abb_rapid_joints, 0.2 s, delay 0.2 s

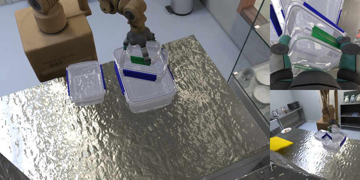R joints -36 22 122 2 83 -18, 468 330 278, 7 10 -99, 58 80 12, 129, tips 0 -74 121, 59 34 121, -71 41 117. Torso joints 191. Camera 1256 -4 1251, -51 19 -84, 38 93 -2
MoveAbsJ [-36.2,22.2,122.3,2.2,83.2,-18.0], vmax, fine, tool0;
g_MoveTo 128.6;
Set_thumb [0.0,-73.8,121.4];
Set_index [58.8,34.0,121.1];
Set_middle [-71.3,41.2,117.0];
Set_torso [191.3];

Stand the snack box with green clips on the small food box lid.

MoveAbsJ [-36.6,23.3,124.6,1.9,83.3,-17.5], vmax, fine, tool0;
g_MoveTo 113.7;
Set_thumb [1.0,-62.8,124.4];
Set_index [11.8,17.0,112.1];
Set_middle [-25.3,29.2,122.1];
